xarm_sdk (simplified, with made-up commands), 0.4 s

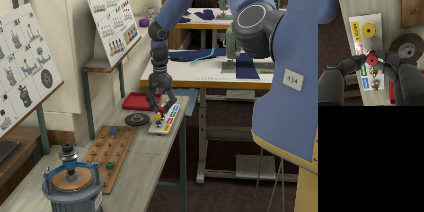R -8 -818 80, 0 0 -100, 47 -88 0, 17, tips 0 -21 176, 15 19 178, -15 19 178. Base. Camera 1063 538 936, -55 -71 -44, -78 63 -4
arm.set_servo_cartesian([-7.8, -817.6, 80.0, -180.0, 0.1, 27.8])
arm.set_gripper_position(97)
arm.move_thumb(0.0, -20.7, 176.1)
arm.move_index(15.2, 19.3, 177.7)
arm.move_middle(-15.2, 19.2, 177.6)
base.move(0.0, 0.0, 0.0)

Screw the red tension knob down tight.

arm.set_servo_cartesian([-9.0, -818.8, 80.6, -179.9, 0.2, 30.5])
arm.set_gripper_position(27)
arm.move_thumb(0.0, -20.8, 176.1)
